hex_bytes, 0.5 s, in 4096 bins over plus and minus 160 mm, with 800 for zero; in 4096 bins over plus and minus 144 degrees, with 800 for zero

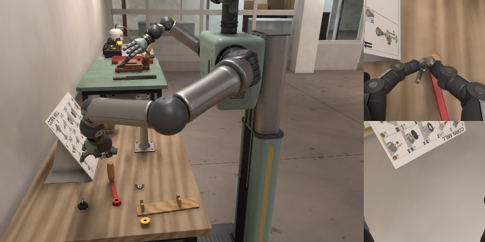R -282 281 1590, -60 51 -62, 35 -52 -78, 126, tips 0 -86 138, 23 83 141, 0 84 141, -23 84 141. L -295 559 1091, -5 76 65, 100 4 3, 11, tips 0 15 144, 23 -79 145, 0 -13 146, -23 -79 144. Base. Camera 696, 0 36 93, 100 -1 0

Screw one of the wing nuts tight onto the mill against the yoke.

800800800800800800000800800800800800800800800800800800800B8FA648E17DE98C700FFF800800800800800800800800800800800800800800800
